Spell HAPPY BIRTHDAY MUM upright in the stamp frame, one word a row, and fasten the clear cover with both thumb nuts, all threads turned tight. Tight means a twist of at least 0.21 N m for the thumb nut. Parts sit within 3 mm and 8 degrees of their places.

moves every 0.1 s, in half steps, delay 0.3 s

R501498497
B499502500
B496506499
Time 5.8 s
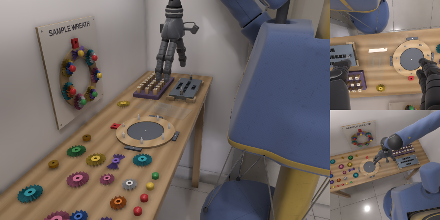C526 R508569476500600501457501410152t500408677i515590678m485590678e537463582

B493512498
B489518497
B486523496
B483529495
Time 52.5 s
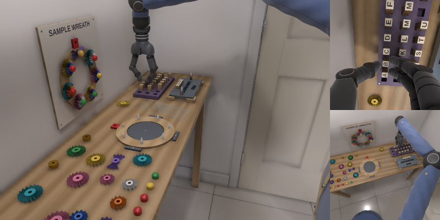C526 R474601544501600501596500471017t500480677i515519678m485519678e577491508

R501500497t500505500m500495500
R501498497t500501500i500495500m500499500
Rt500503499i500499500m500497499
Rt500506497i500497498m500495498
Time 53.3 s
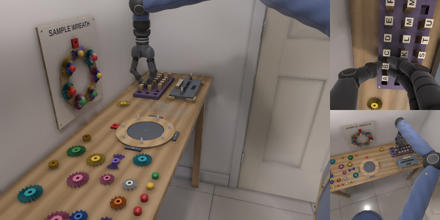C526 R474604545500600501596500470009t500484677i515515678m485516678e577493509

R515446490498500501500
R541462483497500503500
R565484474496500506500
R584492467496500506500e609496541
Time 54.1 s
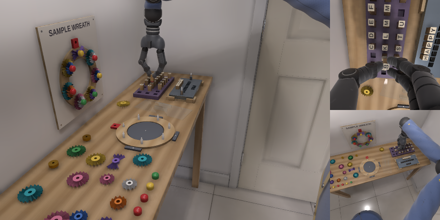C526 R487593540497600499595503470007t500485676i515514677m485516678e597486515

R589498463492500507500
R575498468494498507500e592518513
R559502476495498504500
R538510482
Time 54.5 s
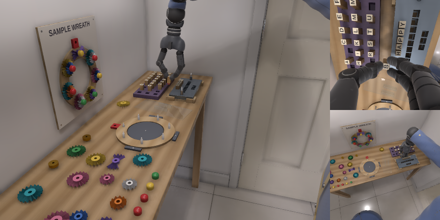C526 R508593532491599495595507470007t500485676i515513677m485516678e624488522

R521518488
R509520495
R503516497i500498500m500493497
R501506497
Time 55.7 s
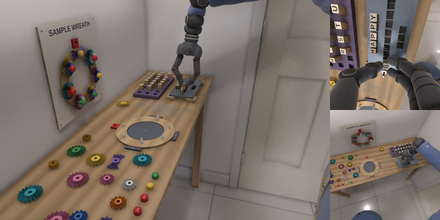C526 R522599526488599492596510475007t500485676i515513678m485516678e641494525

R501504497
R501502497
R504500499
R503500497503500497500
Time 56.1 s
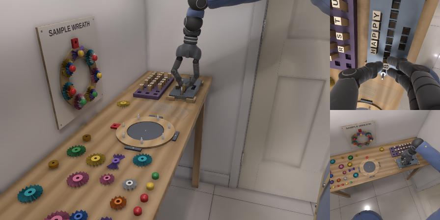C526 R522601526489599492598509480007t500485676i515513678m485516678e639494525

R496500495507500489500
R491502493510500481500
R490504489514500480500e420470485
R490502491511500483500t500503499i500499500m500496499
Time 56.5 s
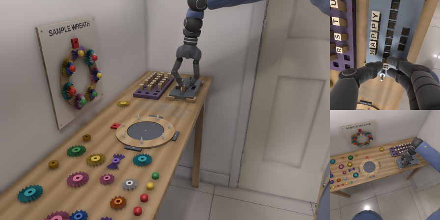C526 R522602526491599494598508480007t500485676i515513678m485516678e639494525

R496498495505500492500t500501500i500499500m500499500
Rt500499500i500501500m500501500
Rt500497500i500503500m500502500
Rt500496500i500504500m500503500
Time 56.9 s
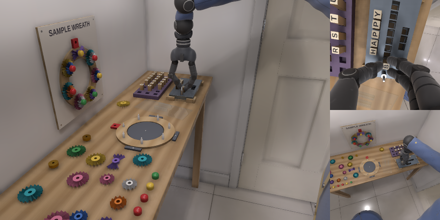C526 R520603525504600501598497480007t500485676i515514678m485516678e624488522

hold
Ri500503500
hold
R501496497
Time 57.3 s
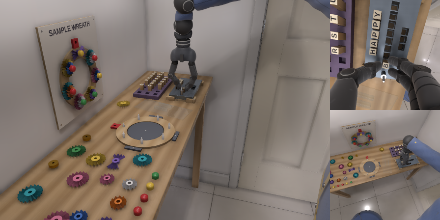C526 R520603526504600502598497480014t500481677i515516678m485519679e623488522

Rm500499499
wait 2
R497480499t500499500
R492464501
R470468511500502500500
R444482523500504500500
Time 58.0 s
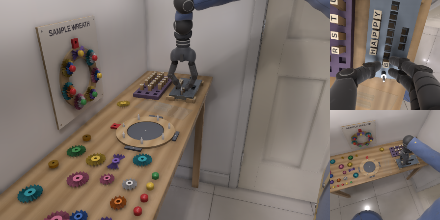C526 R520603525504600502598497480016t500480677i515519678m485518678e623488522

R421494534501506502500
R408498540501508502500e413506483
R406496541501508502500e404506478
R411496537501506504500e409512478
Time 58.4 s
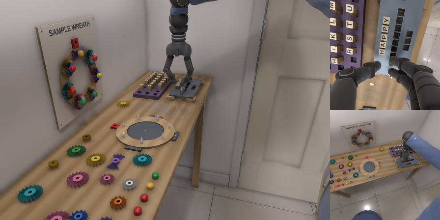C526 R514597528503600501598497479016t500479677i515519678m485518678e617486520

R423498533501506504500e422518480
R440502527501506504500e436520483
R463508516
R485514506
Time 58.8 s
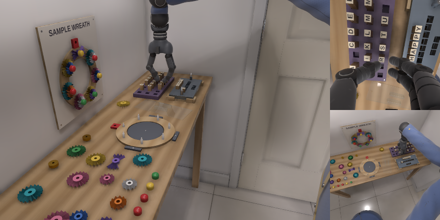C526 R493598537502600500596498474017t500479677i515519678m485518678e597487515

hold
hold
R501496497
hold
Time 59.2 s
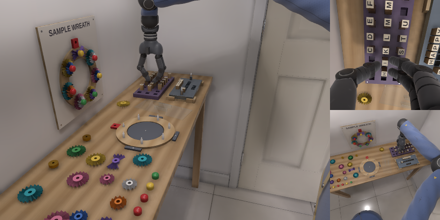C526 R484600542501600500596499471017t500479677i515519678m485518678e587490513

hold
hold
R501504497
R501512497500502500500
R501514497
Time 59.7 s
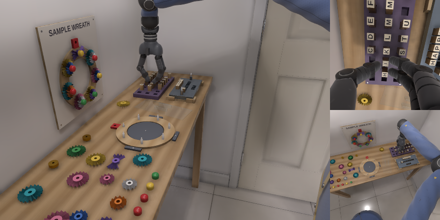C526 R484600542501600500596499471017t500479677i515519678m485518678e588490513

R499512498t500505500i500496500m500497500
R499506498t500506500i500495500m500496500
R501502497i500495500m500496500
R501498497t500501500i500495500m500501500
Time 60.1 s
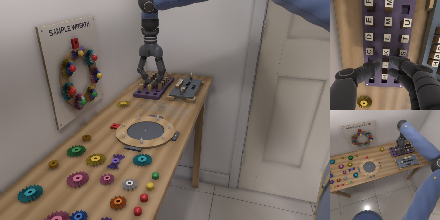C526 R484603542501600500595499470017t500479677i515519678m485518678e588491513

Rt500503498i500498499m500499499
R499496498t500506497i500497498m500496498
R499492496t500505498i500499499m500497499
R499476496i500498499m500497499
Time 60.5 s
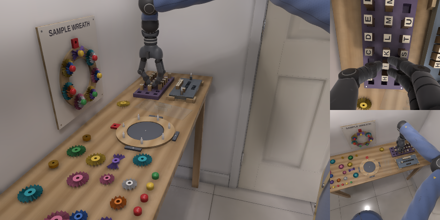C526 R484604542501600500595499470010t500483677i515515679m485516678e587492514

R501460497
R507448495
R519448493499500503500
R544462486498500505500
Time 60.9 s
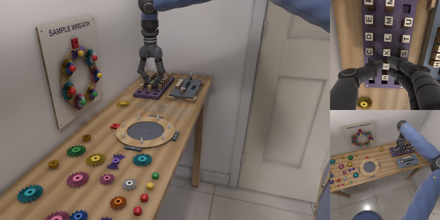C526 R483603542501600500595499470008t500484676i515514678m485516678e587491513

R571482478496500506500
R588492474495500508500m500496499e611506534
R595498473493500509500t500505499i500497499e621512532
R597498473493498509500t500505498m500495499e619520528
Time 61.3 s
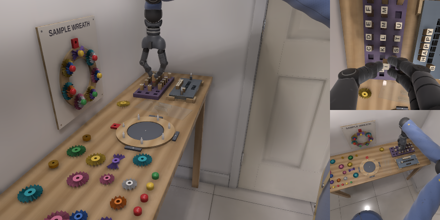C526 R488593540499600500595501470008t500484676i515514678m485516678e596487515

R592498472493498509500e617526523
R580498475492500507500t500505498i500496499m500494498e600526516
R563502481493500505500
R540510487
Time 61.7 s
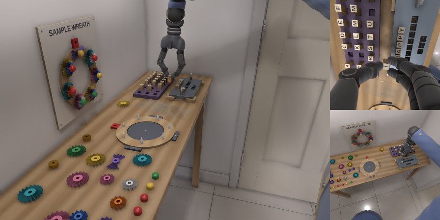C526 R508593535492600496595507471008t500485676i515514678m485517678e623488522

R521518492498500501500
R509520495498500501500
R503516497
R501508497
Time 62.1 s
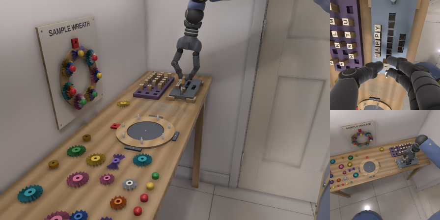C526 R522594531487599492595510470007t500485676i515513678m485516678e641493524

hold
R501496497
hold
R499498498500498500500
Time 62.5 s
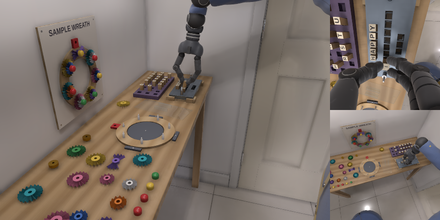C526 R524598531487599491595510470007t500485676i515513678m485516678e643495525

R499502498499490498500
R499506498499484496500
R499508498497484497500
R497506497
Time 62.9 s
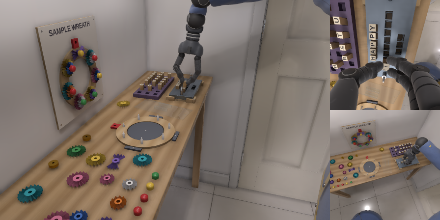C526 R524598531487599491595510472007t500485676i515513678m485516678e643495525

R499504496
R500504496
R501502497
R502500499
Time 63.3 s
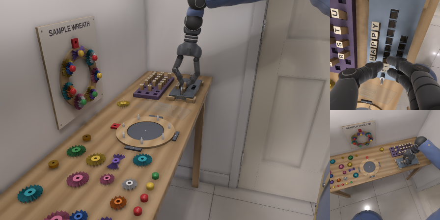C526 R523601531490599488598508480007t500485676i515513678m485516678e640495525

R502500499503500497500
R498500494508500488500
R493500492513500482500i500499500m500493498e432472489
R490500491514500480500
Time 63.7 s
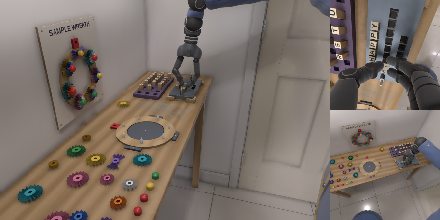C526 R523602531490599489598508480007t500485676i515512678m485516678e640496525

R490496491511500483500t500503499m500496499
R496498495507500489500t500501500i500499500m500499500
R501498497t500499500i500501500m500501500
Rt500497500i500503500m500503500
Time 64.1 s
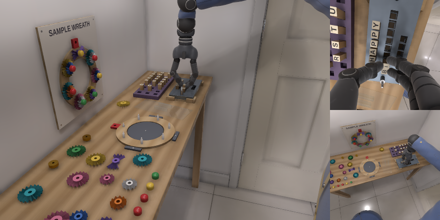C526 R522602530502600497598497480007t500485676i515513678m485516678e628490523

Rt500497500i500504500m500503500
hold
Rt500498500
Rm500499500
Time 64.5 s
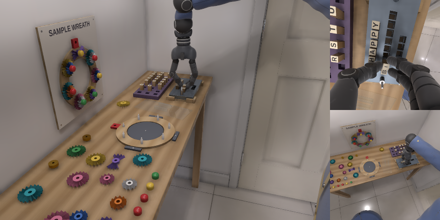C526 R522603530505600499598494480011t500483677i515514678m485518678e624489522

Rt500498500
Rt500498500
hold
Rt500497500
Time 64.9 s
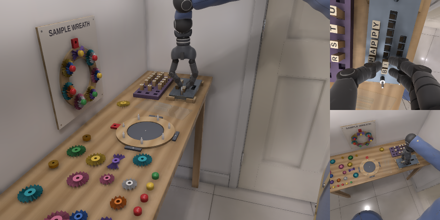C526 R522602530505600499598494480013t500482676i515516678m485519678e623489522

hold
Rt500497501
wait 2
R497480499
R488466502
R462472508501504502500t500500501i500502500
R435486515501506504500t500501500
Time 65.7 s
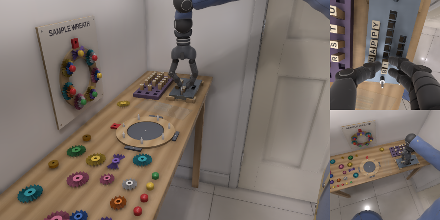C526 R522602530506600499598494480014t500480676i515516678m485519678e623489522

R417494524501508504500i500502500e422502486
R410496527501510504500e415502483
R417498522504508505500
R436502517504506505500
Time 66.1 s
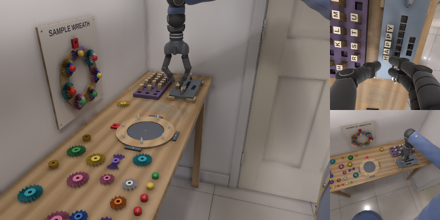C526 R511598533504600499597496477016t500480677i515518678m485519678e617487520

R463508509
R484514502501502502500
R496508500
hold
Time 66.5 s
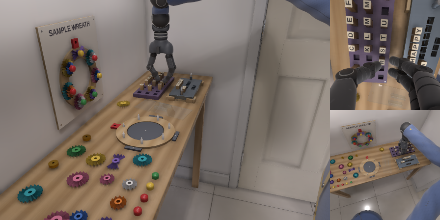C526 R495599538501600500596498472016t500480676i515519678m485519678e600488517

R501496497503500501500
hold
hold
R501504497
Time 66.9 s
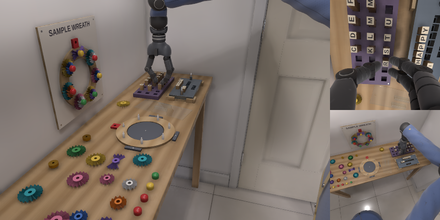C526 R493601539501600500596499471016t500480676i515519678m485519678e598489517

R501512497500502500500
R501514497
R501510497t500504500i500496500m500495500
R499506498t500505500i500495500m500494500
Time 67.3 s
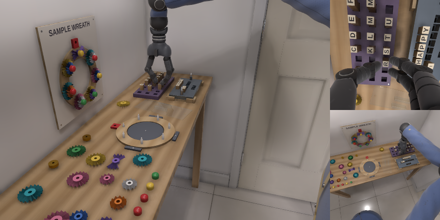C526 R493602539501600500596499471016t500480676i515519678m485519678e598490517

Rm500494500
Rt500501500i500499500m500499499
Rt500503498i500498499m500497498
Rt500506497i500496498m500495497
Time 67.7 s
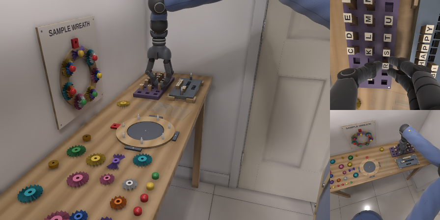C526 R493604539501600500596499470010t500483677i515516678m485515679e598491517

R499492498m500495498
R499476498
R501458497
R509448495
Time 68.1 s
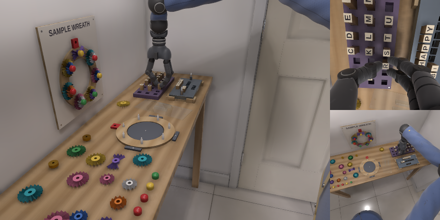C526 R493604539501600500596499470008t500484676i515515678m485514678e598491517

R521448494499500503500
R548464493496500506500e565492514
R578484490493500509500e599504525
R595494491492500512500
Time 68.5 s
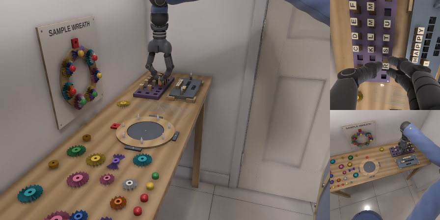C526 R494596538500600500596500471008t500484676i515515678m485514678e600488517

R596498490492498512500
R586498490493498509500
R569500489494500507500
R542508493495500504500
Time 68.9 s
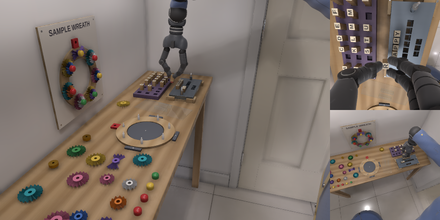C526 R511593537492600496595506470008t500484676i515515678m485514678e622488521

R524518495497500503500
R509520497
R505518496
hold
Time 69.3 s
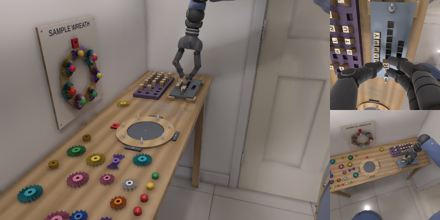C526 R524594536487599492595510471008t500484676i515515678m485514678e642494525

R501500497
hold
hold
hold
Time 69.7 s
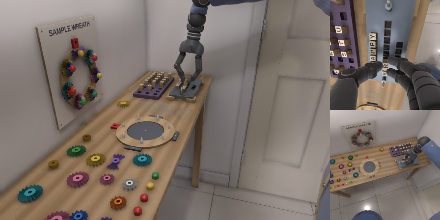C526 R525598536487599492595510470008t500484676i515515678m485514678e644496525

R500502496502502499500e496498500
R500506496504504499500
R500506494504504499500
R500506496
R499506496
R499506496
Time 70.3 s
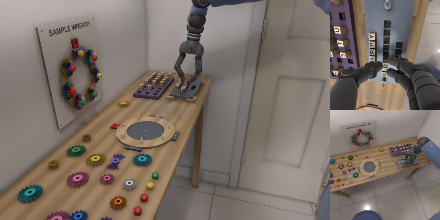C526 R525599536487599493595510469008t500484676i515515678m485514678e643495525

R501504497
R504500499
R504498499502500499500
R499498496507500491500
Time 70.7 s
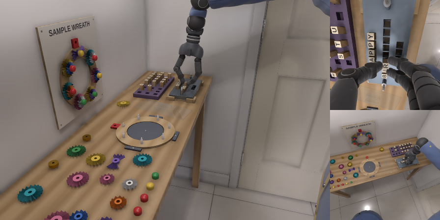C526 R525601535488599494594510469008t500484676i515515678m485514678e643496525

R493498492511500483500
R488498490514500480500
R490498491512500481500t500503499m500498500
R496496495508500488500t500501500i500499500m500499500
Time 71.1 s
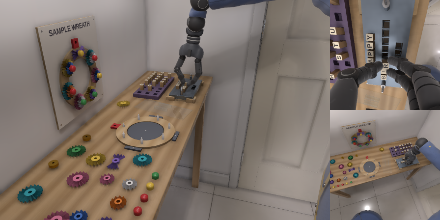C526 R525602535490599496595508469008t500484676i515515678m485514678e640495525

Rt500499500i500501500m500501500
R501498497t500498500i500503500m500502500
Rt500498500
Rm500502500
